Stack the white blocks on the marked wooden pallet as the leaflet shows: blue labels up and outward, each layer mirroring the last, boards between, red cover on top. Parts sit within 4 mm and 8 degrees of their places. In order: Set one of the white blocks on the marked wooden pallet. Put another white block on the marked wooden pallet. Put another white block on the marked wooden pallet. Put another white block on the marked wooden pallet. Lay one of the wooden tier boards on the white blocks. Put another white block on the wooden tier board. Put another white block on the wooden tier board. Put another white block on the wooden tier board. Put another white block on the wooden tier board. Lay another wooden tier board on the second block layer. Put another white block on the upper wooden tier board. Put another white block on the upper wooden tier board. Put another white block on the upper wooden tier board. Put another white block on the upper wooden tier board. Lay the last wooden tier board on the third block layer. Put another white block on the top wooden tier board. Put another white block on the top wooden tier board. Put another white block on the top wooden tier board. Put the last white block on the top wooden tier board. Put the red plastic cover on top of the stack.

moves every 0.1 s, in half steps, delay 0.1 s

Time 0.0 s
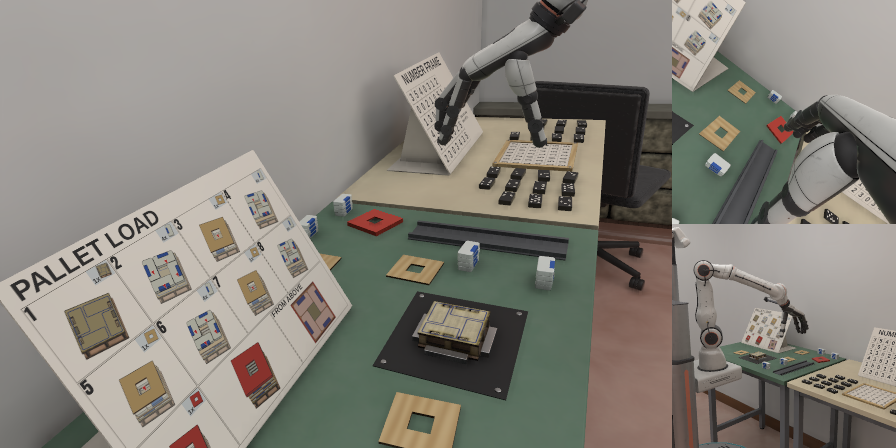C525 R560567470500600499408501540136t521485675i530648677m506649678r482650673l460647646e644472378

hold
B498496500
B494485500
B489471500
B485459500
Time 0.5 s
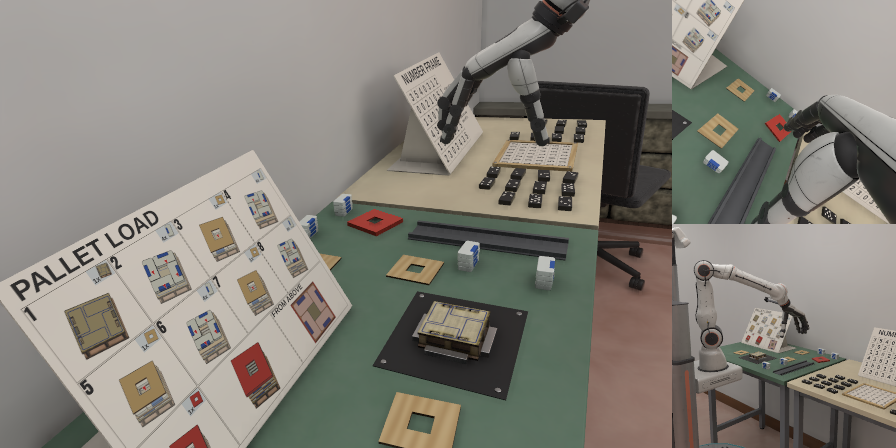C525 R565567475501600500408501540136t521485675i530648677m506649678r482650673l460647646e649472383

R505500504 B482452500
B480448500
B480448500
B482454500
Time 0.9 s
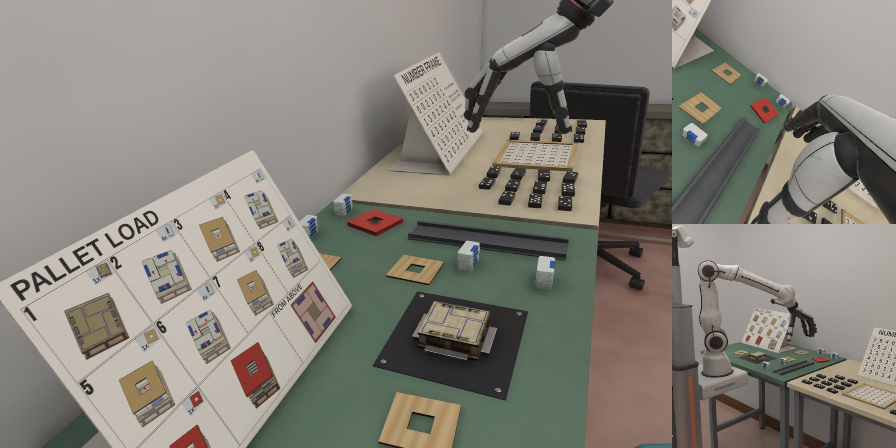C525 R582567492500600499408501540136t521484675i530648677m506649678r482650673l460647646e666472400

B485463500
B490475500
B496489500
hold
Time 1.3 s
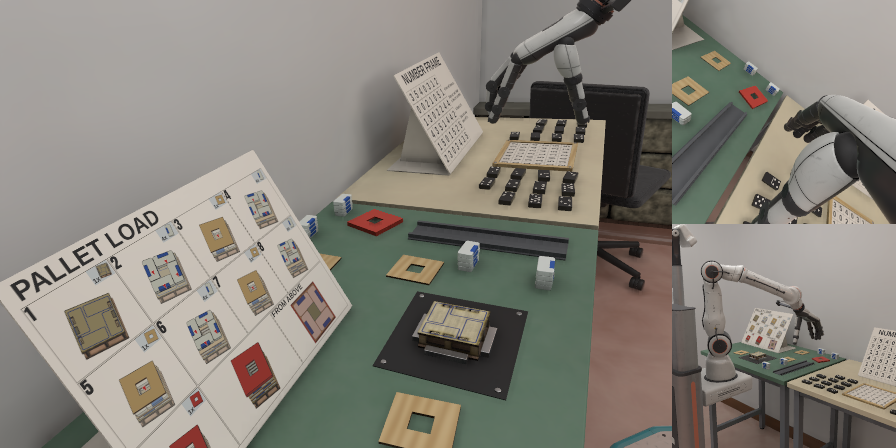C525 R591567501500600499408500540136t521484675i530648677m506649678r482650673l460647646e675472409

hold
hold
hold
hold
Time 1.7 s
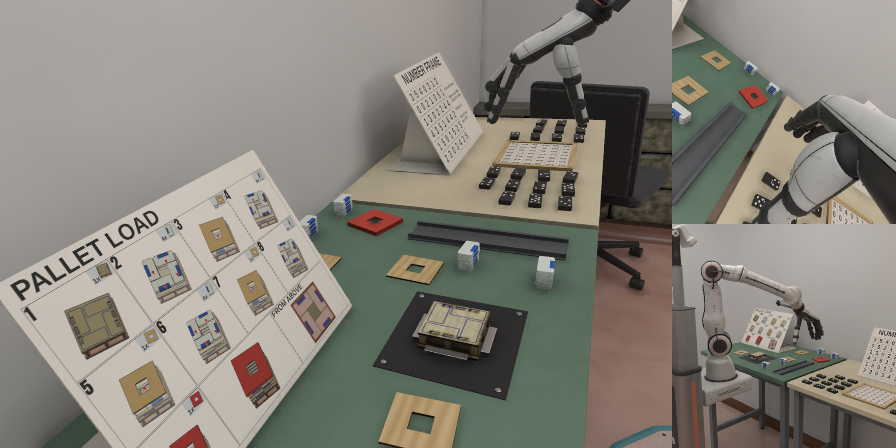C525 R591567501500600499408501540136t521484675i530648677m506649678r482650673l460647646e675472408

hold
Rm500499500
Ri498500500m500483501r500491501l500499501
Ri495500500m500438481r500454496l502475509
Ri493500499m502419447r502414462l507431500
Ri494500499m503437436r503423433l510412463
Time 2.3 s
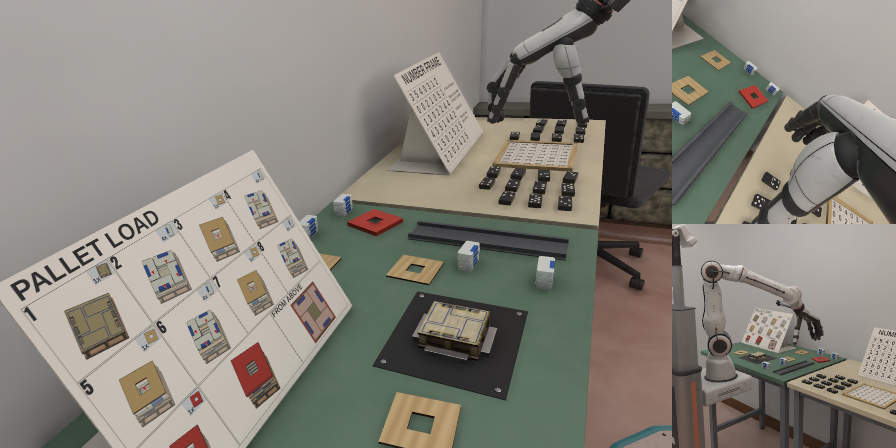C525 R591567501500600499408501540121t521484675i526648677m505605670r482619672l461632652e675472408

Rm503474453r503459429l507439435
Rr501491459l503477444
Rm501498491r501499486l500499472
Rm500500494r500500497l501500495
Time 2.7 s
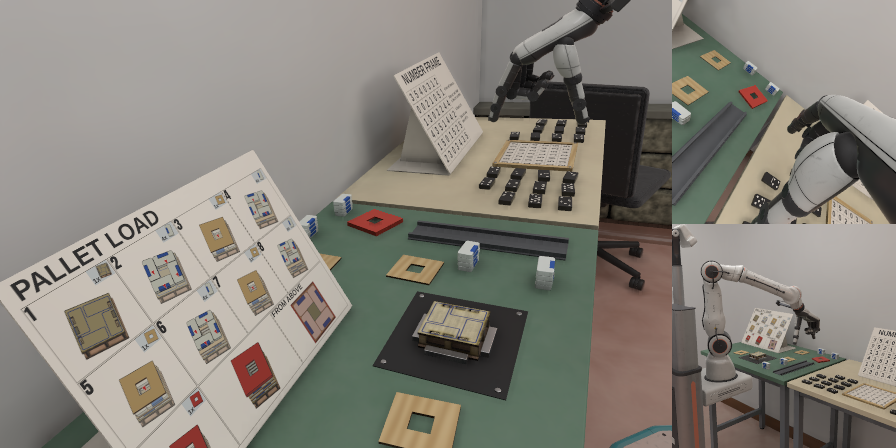C525 R591567501500600499408501540099t521484675i522648676m509562611r485557597l469554591e675472408

Rr500500498l501500497
Rm500501498r500500498l501501498
Rl501500498
Rt500502501i500493502l500501498
R489498500t500507501i500486502
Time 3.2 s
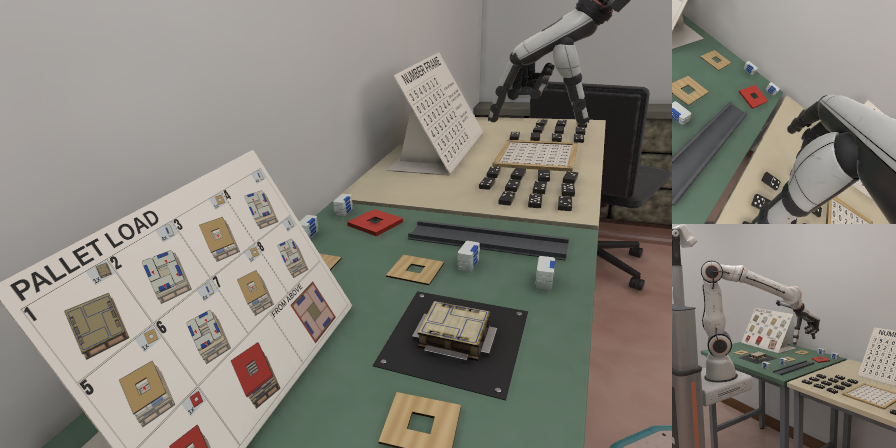C525 R591567501500600499408501540099t521484675i522648676m509562606r486557594l470555586e675472408

R477498500502500501500t500512502i500482502
R451498502507500498500t500514501i500486500
R425496503510500497500i500488500
R401498504511500498500i500488500
